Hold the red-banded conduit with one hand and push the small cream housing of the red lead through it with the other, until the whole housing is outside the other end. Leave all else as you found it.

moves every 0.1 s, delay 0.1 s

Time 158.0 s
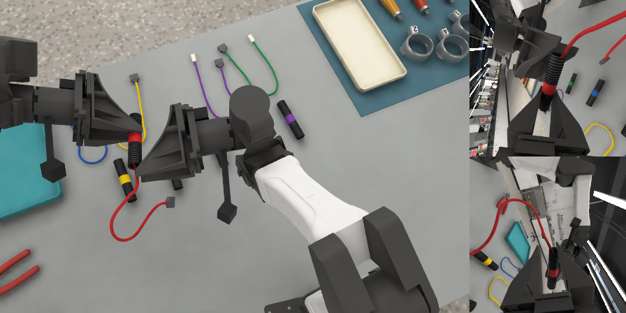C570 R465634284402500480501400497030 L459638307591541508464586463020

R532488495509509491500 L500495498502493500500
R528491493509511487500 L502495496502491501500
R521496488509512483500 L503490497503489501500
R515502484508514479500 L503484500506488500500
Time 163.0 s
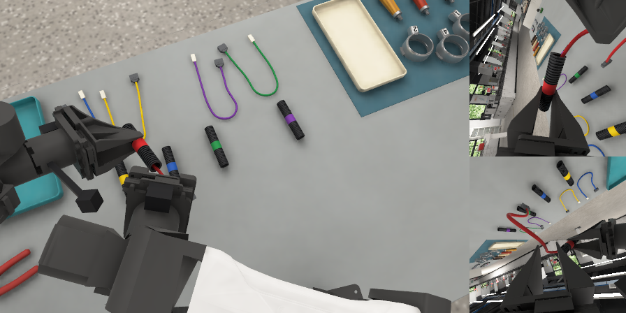C570 R471635276492567574404476512030 L461640304575543551486585449020

hold
hold
hold
hold
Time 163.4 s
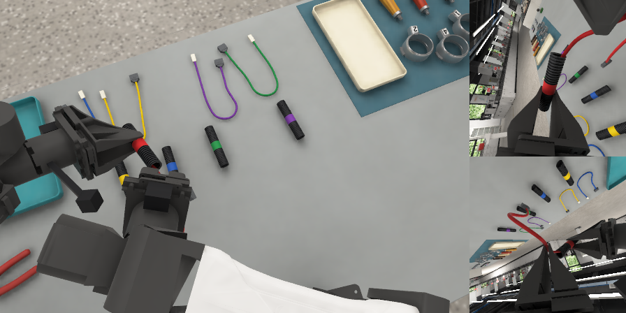C570 R471635276492567574404476512004 L461640304575543551486585449020

hold
hold
hold
hold
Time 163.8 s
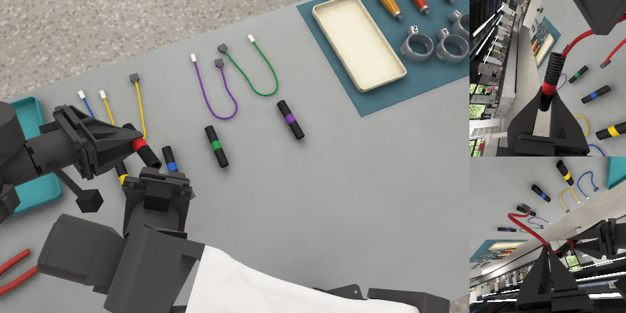C570 R471635276492567574404476512004 L461640304575543551486585449020

R499497503499500498500
R498498501497499497500
R497497502495497496500
R497498502494496496500
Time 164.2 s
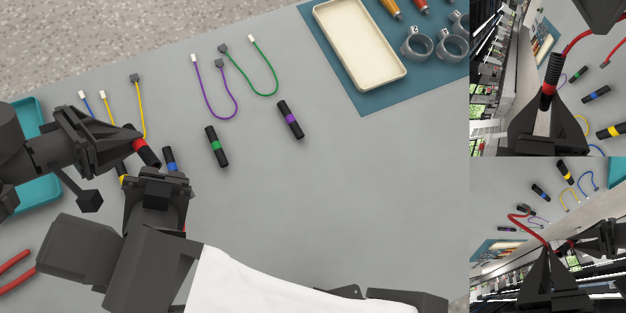C570 R471634277493567573404476512004 L461640304575543551486585449020

R499499503492495495500
R500498504492494495500
R500498504491494495500
R499498504491493495500
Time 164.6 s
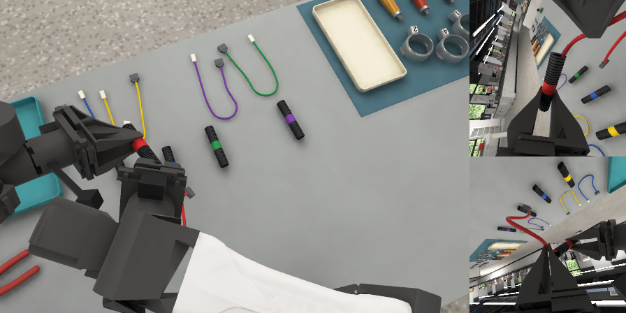C570 R470634278493571570403479511004 L461640304575543551486585449020

R499499503491492494500
R499499503490492494500
R499500503490492494500
R499500503490492494500
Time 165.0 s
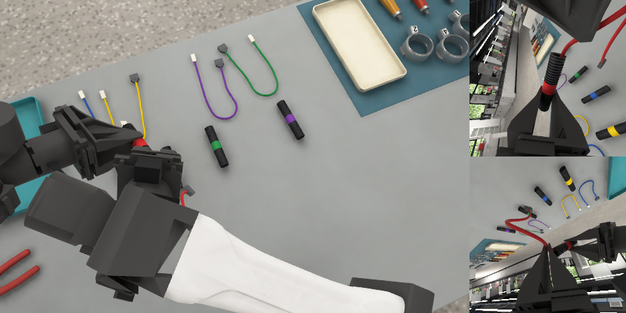C570 R470633280492576565402483507004 L461640304575543551486585449020

R500500502491492494500
R500500501492492495500
hold
hold
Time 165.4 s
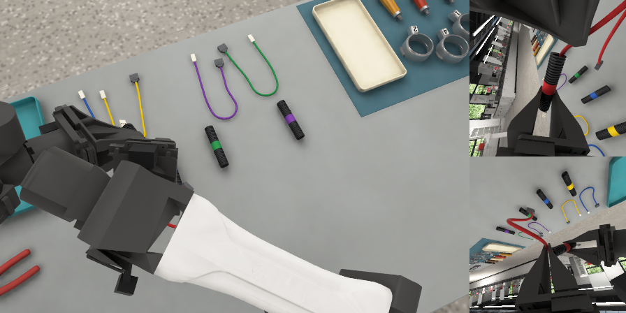C570 R470632281492580560401487503004 L461640304575543551486585449020

hold
hold
hold
hold
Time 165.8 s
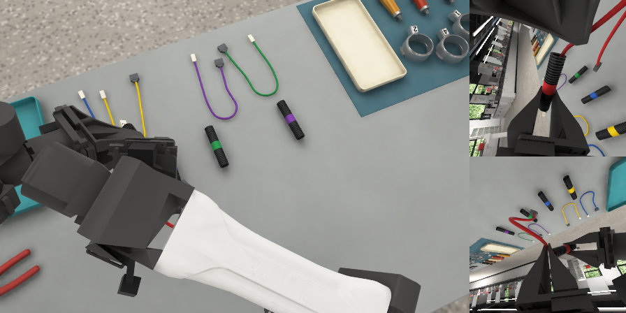C570 R470632281491581558401488501004 L461640304575543551486585449020

hold
hold
hold
hold
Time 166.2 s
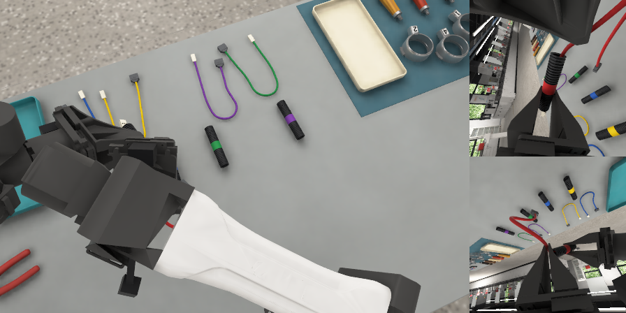C570 R470632281491581558401488501004 L461640304575543551486585449020

hold
hold
R495499504498498500500
R490498507498496501500
R489498509497494501500
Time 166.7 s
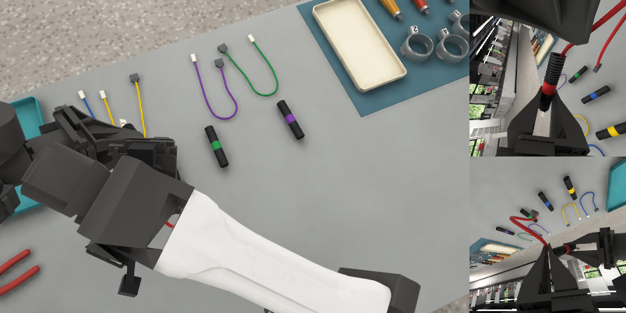C570 R470632281491581558401488501004 L461640304575543551486585449020

R490498510496491501500
R492498509495490501500
R492497509495488501500
R492497509495488501500
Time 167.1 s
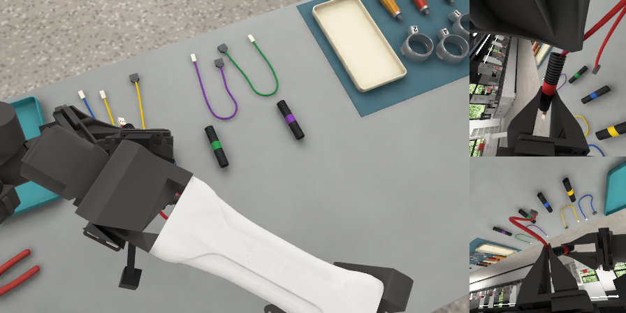C570 R469632283489583555401489497004 L461640304575543551486585449020

R492497509495488501500
R495499507495489499500
R499501505494490498500
hold
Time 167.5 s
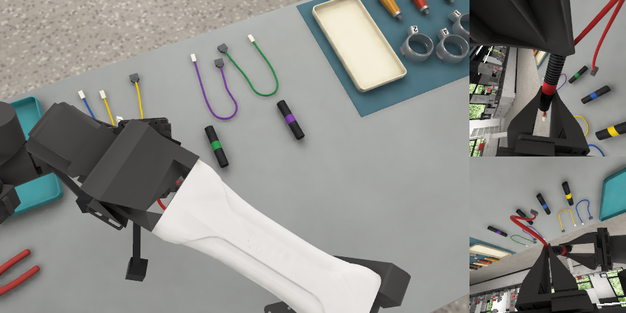C570 R469632285485585550401489489004 L461640304575543551486585449020

R500501500496494498500
hold
hold
hold
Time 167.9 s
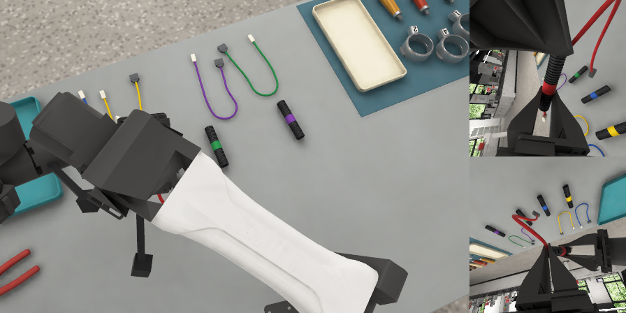C570 R469632285484586548402490485004 L461640304575543551486585449020

hold
hold
R501506497499497503500 L502500492503499502500
R504512493500495506500 L502509488503498505500
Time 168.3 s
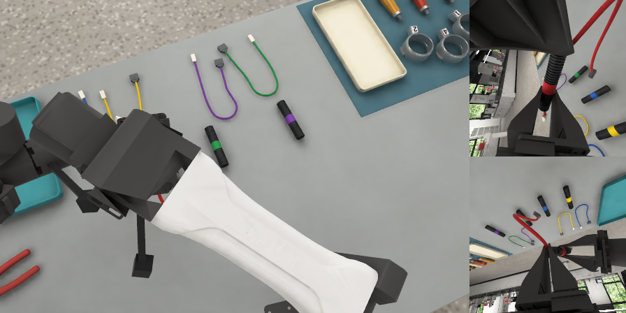C570 R469632285484587547402490484004 L461640304575543551486585449020

R508524487500492508500 L503519481503495507500
R511531482501490511500 L504526476502493508500
R511533481502488513500 L505526475504492508500
R508535483503488514500 L503525477506490509500
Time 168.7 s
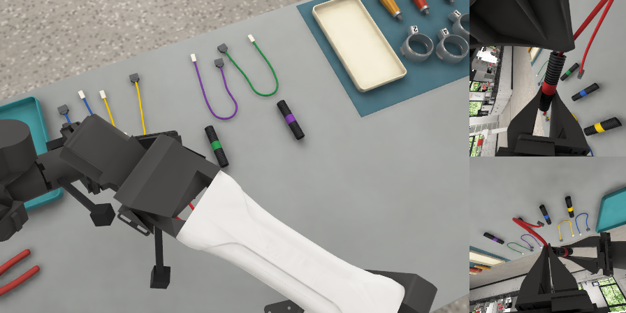C570 R473641279477587544403485478004 L462650297569550552481582446020

R504538484504487514500 L502525480507489509500
R502539484504487513500 L501526481507488509500
R497539481504486513500 L499527479507487509500
R491536478503485513500 L495526478506487508500
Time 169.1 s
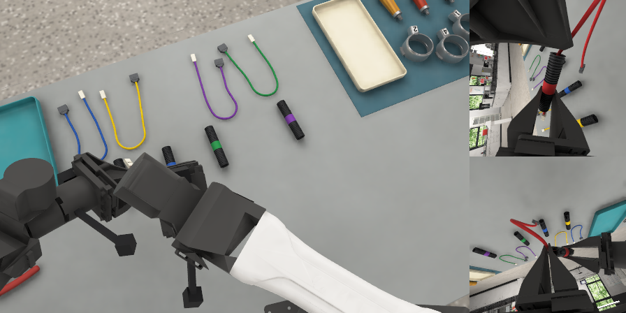C570 R476654272464584541408476468004 L463661289560556557477580445020

R482532476503485513500 L488522477506487508500
R475530475502487513500 L480518478506488507500
R470531476501488511500 L475516479506489507500
R470533478500489509500 L474516480506491508500
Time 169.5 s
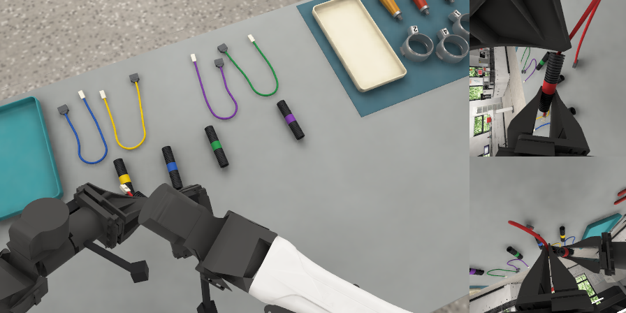C570 R474663265453581536415469458004 L460669282550561562474579444020

R472532481499491509500 L476518481505492507500
R475534483498493507500 L479521483504494506500
R478537484497493507500 L481523485502495506500
R480537486497494507500 L483524487501495505500
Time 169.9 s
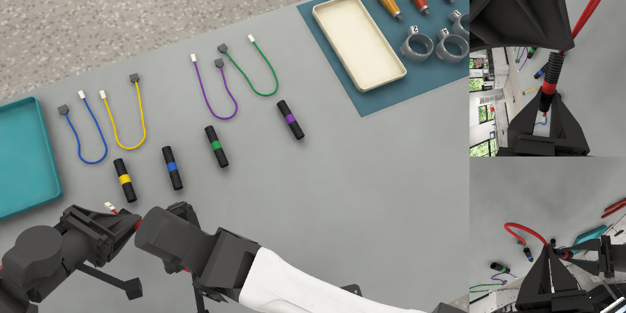C570 R466673259444577530422463450004 L451678275539565565471576442020

R483536487497493506500 L486525489500495504500
R486533489497493506500 L488526490499495503500
R489529492496495505500 L490524492498497503500
R492526496495498505500 L492521494497499502500
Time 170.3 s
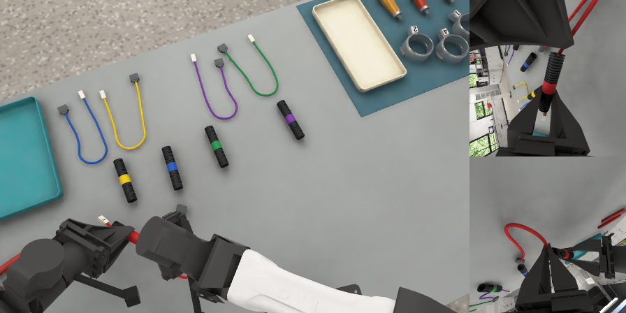C570 R463682256439575524427457447004 L446687271533569565469572438020

R495525497497499503500 L495520497
R496524497499500502500 L496518498
R497522498 L497516498
R497519499 L498513499
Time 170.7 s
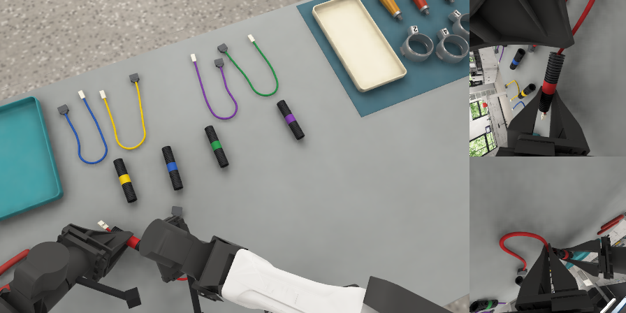C570 R461687255437575521428455447004 L445692270530572562468569436020

hold
R499510500
L502501500
hold
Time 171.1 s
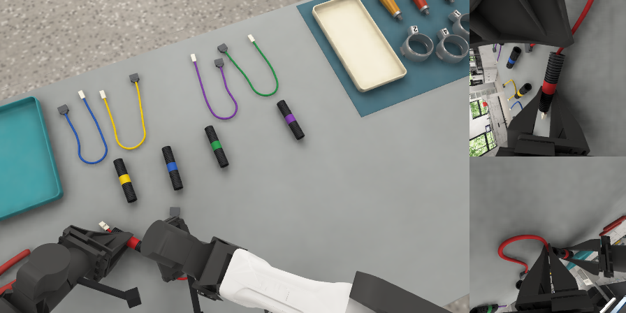C570 R461689255436574521429454447004 L444694270531571563468570436020

hold
hold
hold
hold
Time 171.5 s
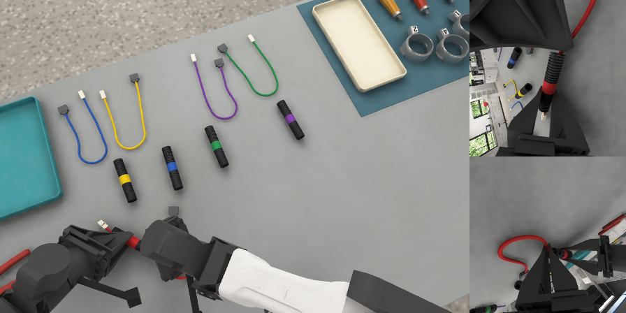C570 R460689255435573522429454447004 L444694270531571564468571437020

hold
hold
hold
R504509498499501498520
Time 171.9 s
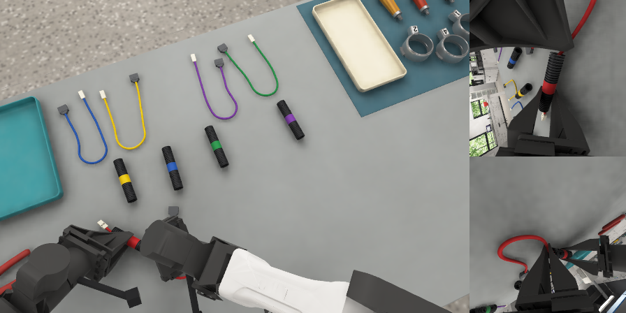C570 R460689255435573522429453447004 L444694270531571564468571437020

R504509498
hold
R509513502501503495500
hold
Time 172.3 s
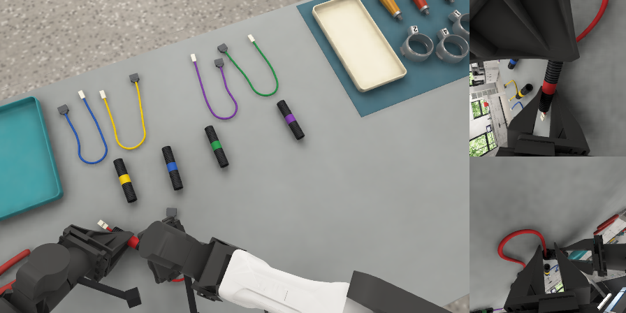C570 R458688254433572520431451446024 L445694270531571564469571437020

hold
R509508503
R508494504502502497500
R509481504502501499500
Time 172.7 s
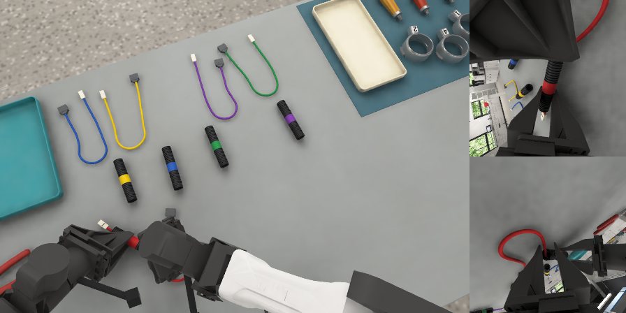C570 R458688254433572520431451446024 L445694270531570564469571437020

R514471503
R517461504502501498540
R522453510502504495540
R529451517500507489540
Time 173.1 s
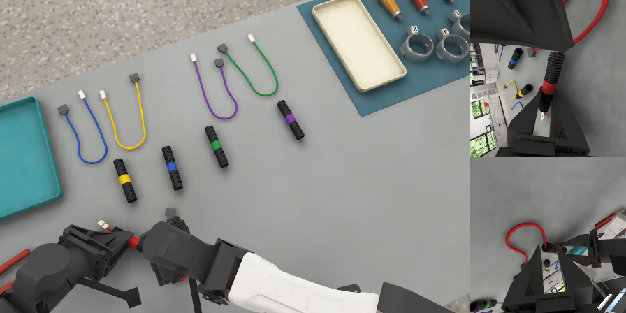C570 R462680254433571521431451447050 L445694270531570564469571437020

R536455520498508482525
R541460520495509477500
R542466515494508476500
R540474509494506478500
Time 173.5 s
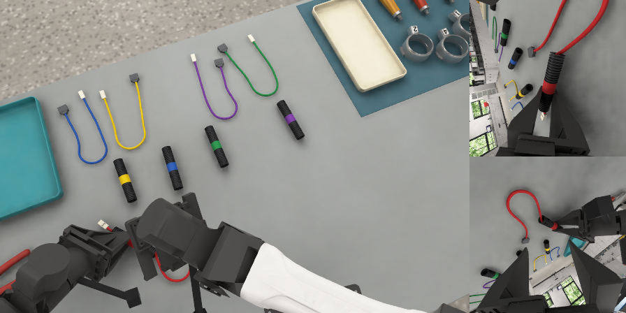C570 R467664261442577526423457453075 L445694270531570564469571437020

R534489502
R528500498
hold
R513504499498500492500
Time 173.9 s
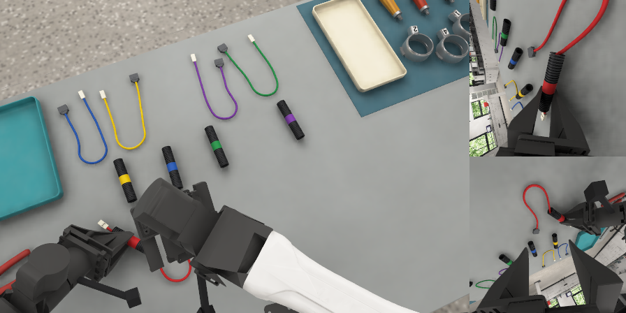C570 R473661261452584524417465457075 L445694270531570564469571437020

R507501502
hold
L500503499498501501500
L500502501495501503500
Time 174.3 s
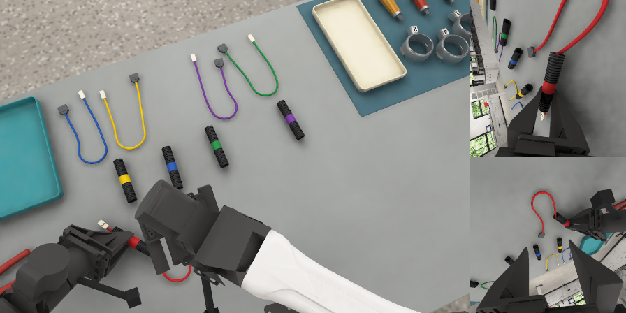C570 R475662261455586522416467457075 L445694270531570564469571437020

L500502502491500506500
L501502502485500509500
L502502502481499511500
L500505498478499513500
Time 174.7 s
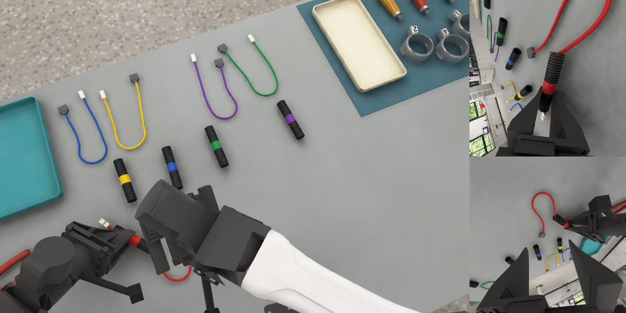C570 R475662261455586522416467457075 L446693272528575559465566433020

L498511491475499515500
L494515485473499517500
L493516483472499517500
L493514482472499518500
